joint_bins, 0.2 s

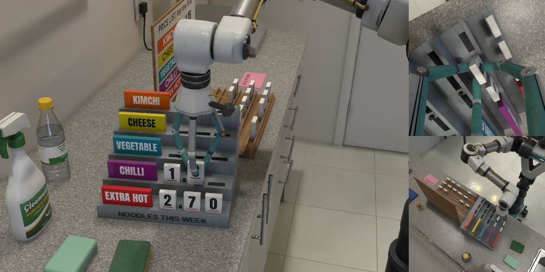R joints 105 24 -103 116 98 -80 52, 490 -1 105, 1 -4 -100, 80 61 -1, 16, tips 0 -15 199, 12 7 199, -13 8 199. Torso joints 404. Base. Camera 227 921 728, 22 -84 -49, -97 -26 0

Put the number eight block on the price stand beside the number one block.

126 128 127 128 126 129 129 2 128 128 128 128 128 128 128 128 128 128 128 128 128
